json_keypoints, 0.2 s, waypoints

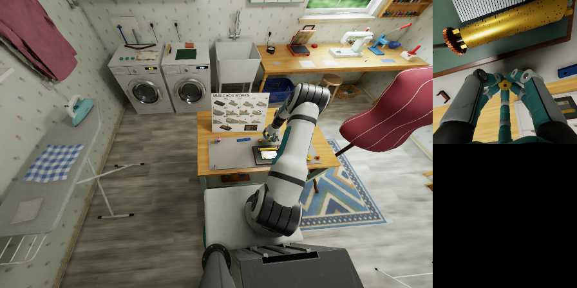R 579 -256 56, 0 0 -100, 95 32 0, 19, tips 0 -18 146, 17 -6 146, 10 14 146, -10 14 147, -17 -5 146. Base. Camera 5 194 941, 53 -5 -84, -9 -100 1
{"arm": {"points": [579.0, -255.8, 175.6, 560.5, -262.4, 55.6, 597.4, -249.9, 55.6], "thumb": [0.0, -17.7, 145.9], "index": [17.1, -6.1, 145.9], "middle": [10.4, 14.3, 146.4], "ring": [-9.6, 14.0, 146.5], "little": [-16.7, -5.3, 145.8]}, "base": [0.0, 0.0, 0.000]}

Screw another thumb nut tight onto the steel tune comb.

{"arm": {"points": [549.7, -255.1, 201.5, 540.7, -263.2, 81.5, 559.3, -247.8, 81.5], "thumb": [0.0, -8.0, 140.7], "index": [3.7, -1.0, 137.9], "middle": [2.0, 1.8, 138.1], "ring": [-0.5, 1.3, 138.1], "little": [-4.0, -1.3, 138.2]}, "base": [0.0, 0.2, 0.000]}
